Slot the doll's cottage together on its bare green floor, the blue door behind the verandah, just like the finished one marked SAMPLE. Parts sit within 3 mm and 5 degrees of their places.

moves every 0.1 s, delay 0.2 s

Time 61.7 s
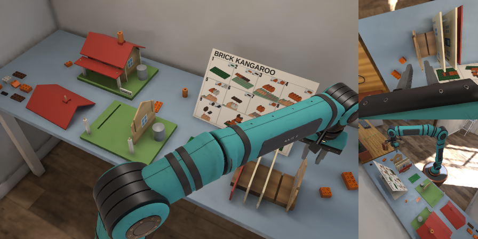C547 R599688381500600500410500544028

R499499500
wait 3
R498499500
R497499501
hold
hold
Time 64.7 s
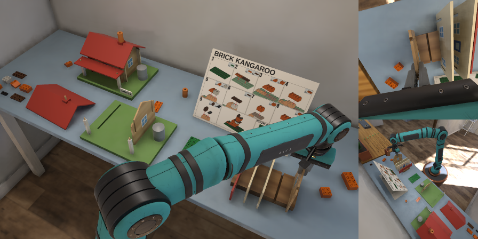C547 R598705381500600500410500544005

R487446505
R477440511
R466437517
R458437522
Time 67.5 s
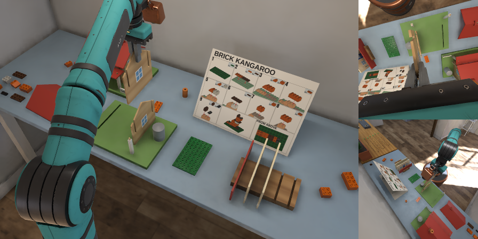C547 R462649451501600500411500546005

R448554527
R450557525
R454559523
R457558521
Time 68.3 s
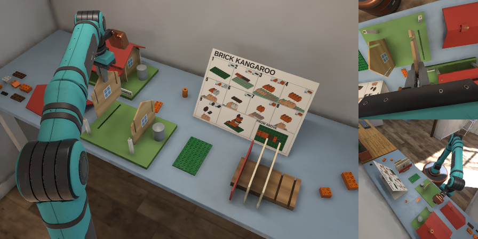C547 R427687469500600500411500546005

R498525500
R500516499
hold
hold
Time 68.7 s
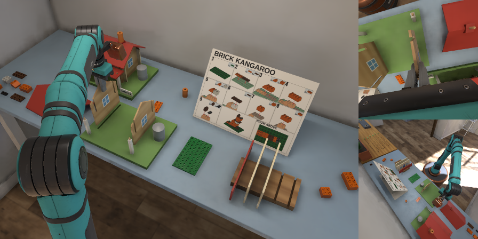C547 R424700471500600500411500547005

R500499499
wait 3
R501498498
R502498497
hold
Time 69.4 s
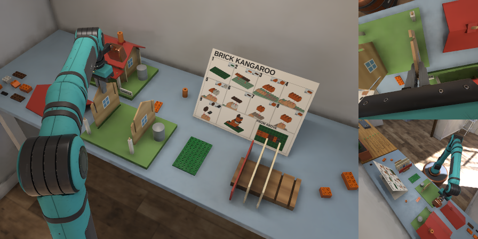C547 R424701471500600500411500547005

hold
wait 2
R501500499
R502502499
R502504499
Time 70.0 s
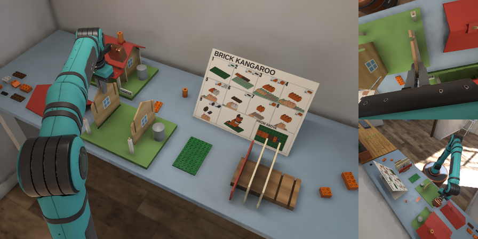C547 R424701471500600500411500547005

R501504498
R500504498
R500504499
R500505499
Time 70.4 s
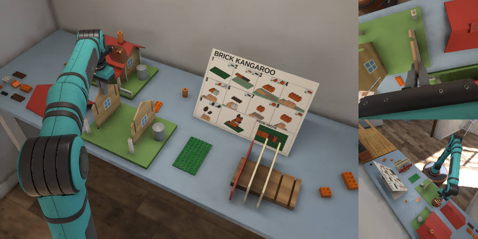C547 R425703470500600500412500547005

R500506499
R500498499
hold
hold
hold
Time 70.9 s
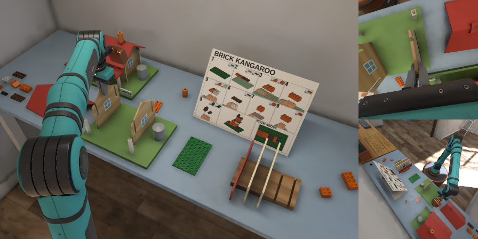C547 R425704470500600500412500547005

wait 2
R500498499
hold
R499498499
hold
R500499499
R500501499
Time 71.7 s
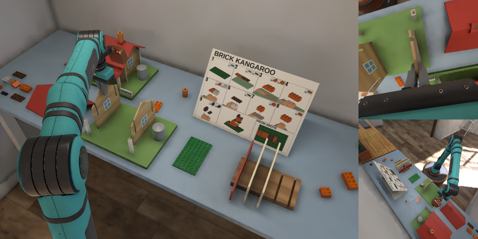C547 R424704471500600500411500547005

R501504499
R500505499
R500505499
R500503498
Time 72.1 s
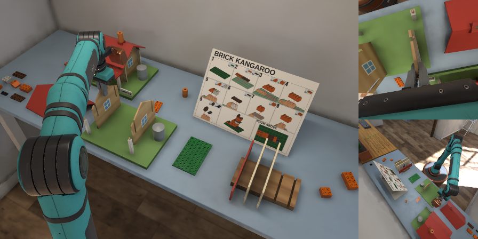C547 R424705471500600500411500547005

hold
hold
R500501499
hold
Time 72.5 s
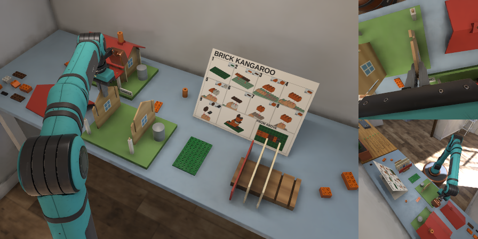C547 R424706471500600500412500547005

R500501499500500500509
hold
R501500499500500500510
R501500499500500500505
hold
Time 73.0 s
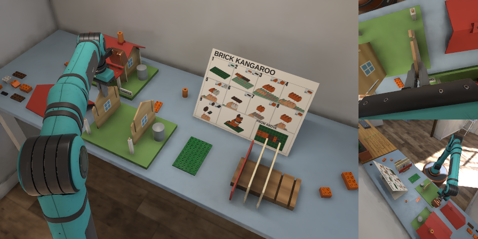C547 R424706471500600500412500547006

R500498498
hold
hold
hold
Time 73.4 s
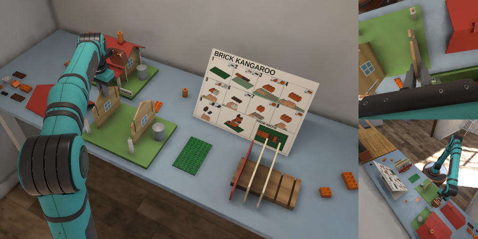C547 R425707471500600500412500547011

hold
R500493499500500500511
R500486499
R500473499
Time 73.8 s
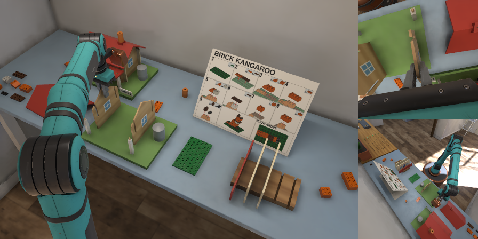C547 R424706471500600500412500547011

R501464498
R503461497
R507466495500500500506
R520474489
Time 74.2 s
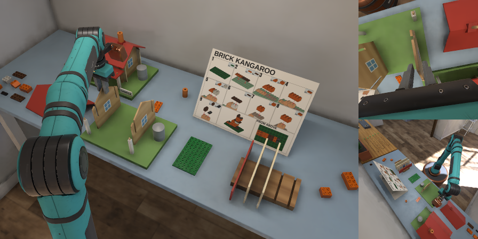C547 R424699471500600500412500547022

R535480481
R551486473
R561490467
R567493465
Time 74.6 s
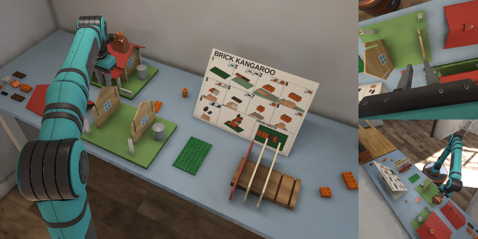C547 R431689468500600500412500547028

R569496464500499500500
R569498464
R569500464
R569501463
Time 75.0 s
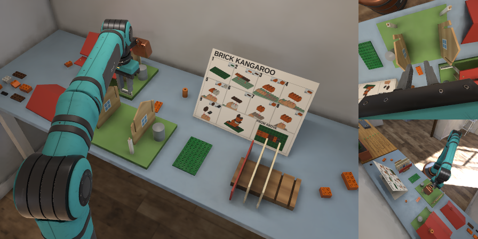C547 R454687456499600500411499546028

R570501463
R570502464500499499500
R570502464
R569503464
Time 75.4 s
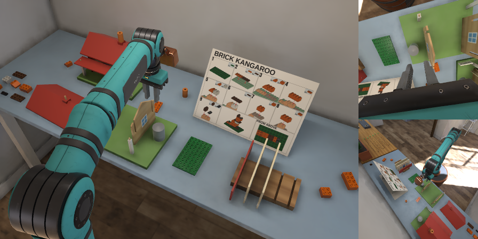C547 R478687444499600500411499546028

R569503464
R570503464
R570503464500499499500
R570504463
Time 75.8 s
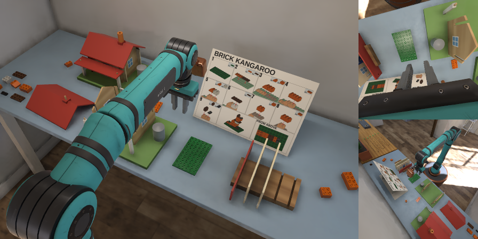C547 R503688431499600501411499545028

R569504464
R570505464
R570506465499499499500
R570507464
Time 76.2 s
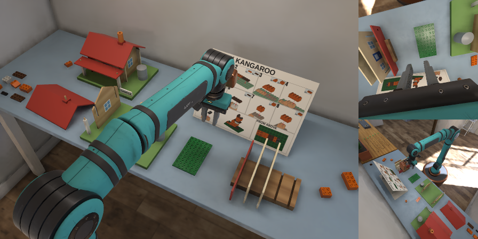C547 R528690419499600501410499544028

R568508465
R566510466
R562511468
R554513472
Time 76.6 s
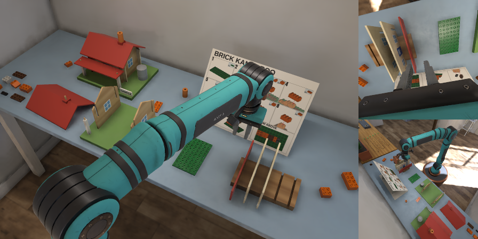C547 R553692406499600501410499544028

R545514477
R532517484
R520519489
R509518494
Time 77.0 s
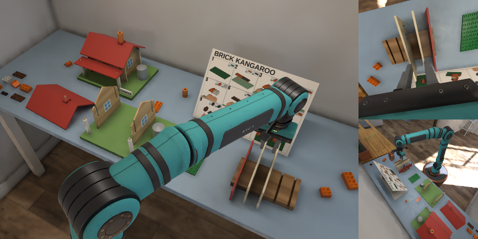C547 R574697396499600500410499544028

R503513498
R500506500
hold
hold
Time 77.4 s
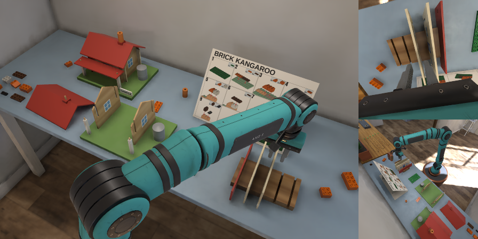C547 R579704393499600500410499544028

hold
hold
R498499500
R497499501
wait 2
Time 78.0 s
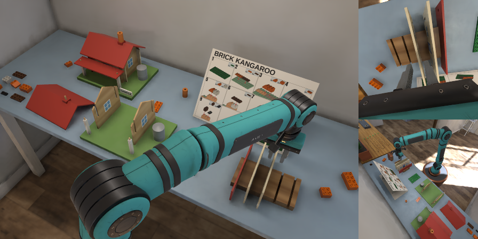C547 R579704394500600500410500544028

hold
R498503500
R498509500
R498519500
R499526499
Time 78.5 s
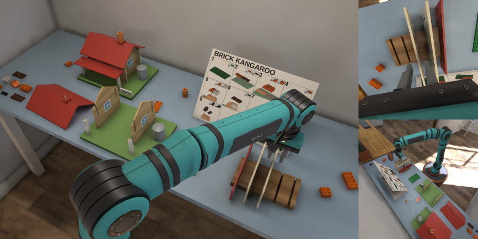C547 R579705394500600500410500544028

R499528499
R499525499
R499518500
R499511500
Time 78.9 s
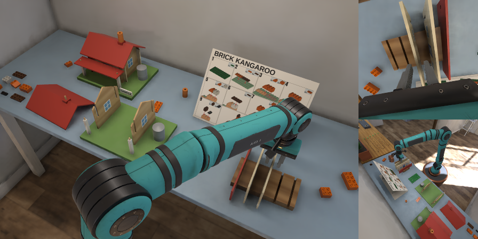C547 R579713394499600500410500544028

R499505500
hold
hold
R498499500500500499472
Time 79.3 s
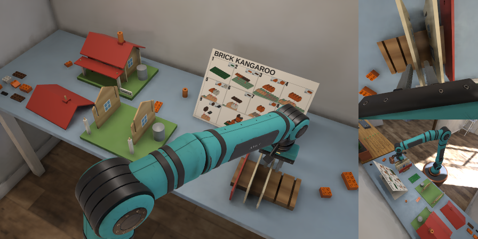C547 R579719394500600500410500544028

hold
hold
R499498500
hold
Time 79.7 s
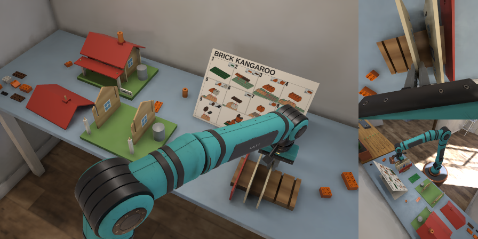C547 R579719394500600500410500544006

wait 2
R499492499
R499485499
R499470500
R498456500
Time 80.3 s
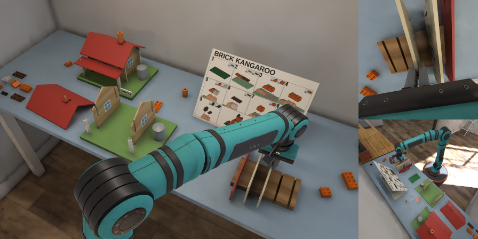C547 R579718394500600500410500544005

R494440501
R489430501
R478427502
R467430503
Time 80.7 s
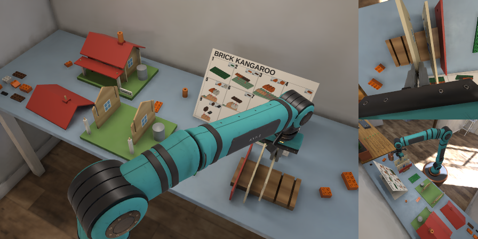C547 R578702394500600500410500544005

R453439505
R442450507
R432463507500498500500
R426475508500496501500
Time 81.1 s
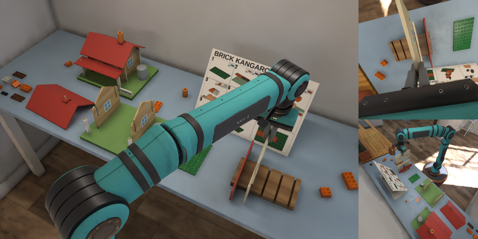C547 R565678395501600500410501544005

R423485509500491501500
R422492510500486501500
R422497513500479501500
R422499516500474501500
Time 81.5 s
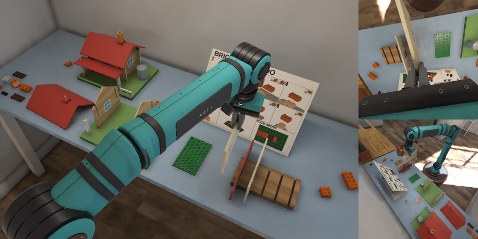C547 R539669398501600500407501537005

R424500522500471501500
R426499528500470501500
R429499535500470501500
R432499541500470501500
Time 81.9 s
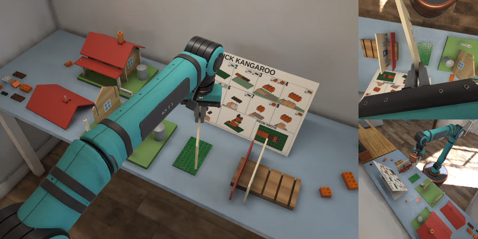C547 R512669404501600499400501506005

R437499547501470501500
R441499551501469501500
R446500557501469501500
R449500561500469501500
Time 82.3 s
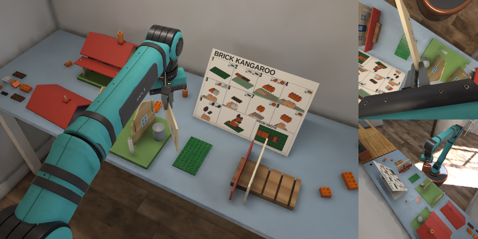C547 R488668419501600500405501469005

R453500564500470501500
R456500566500470501500
R458502567500471501500
R460505566500473501500
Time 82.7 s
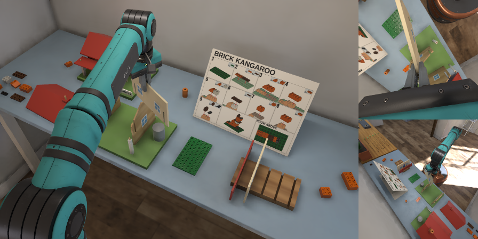C547 R470668440501600500423501436005

R462508562500478501500
R466511555500484501500
R473515545501490501500
R480520534501494500500
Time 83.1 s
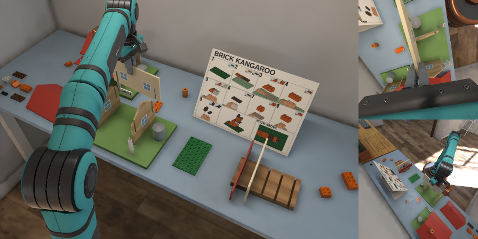C547 R455670464501600499447500415005

R488524520501497500500
R494526508
R499522501
R500514499
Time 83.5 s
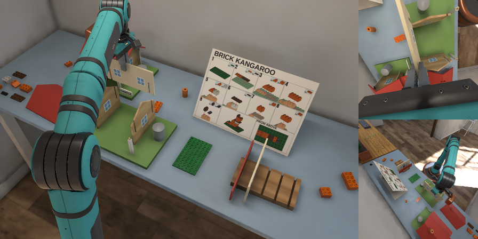C547 R448678475500600500453500412005

R500507499
hold
hold
hold
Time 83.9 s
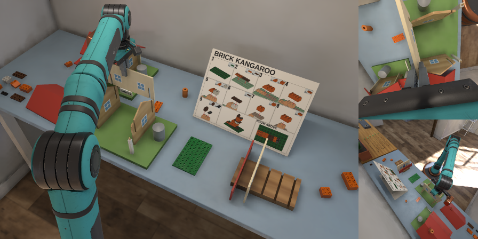C547 R448683475500600500453500411005

hold
hold
R502498498
hold
R502498497
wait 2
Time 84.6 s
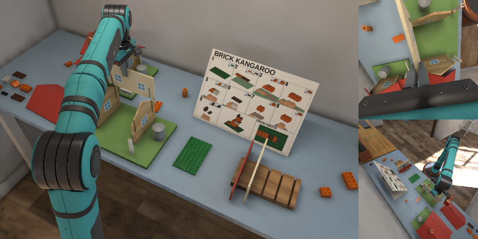C547 R449684475500600500453500411005

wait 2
R500499499
R500500500
R500502500
R500503499
R500504498
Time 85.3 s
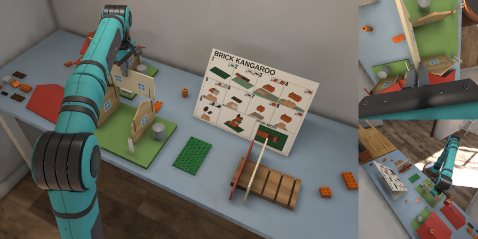C547 R449684475500600500453500411005

R500504498
R500505499
R500505499
R500505499
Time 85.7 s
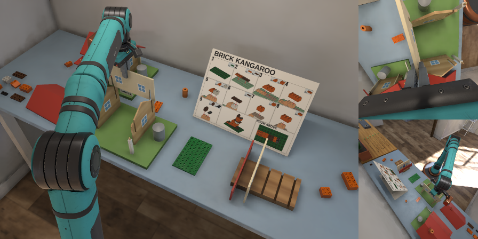C547 R449686475500600500453500411005

R500505498
R500505498
R500505499
R500505499
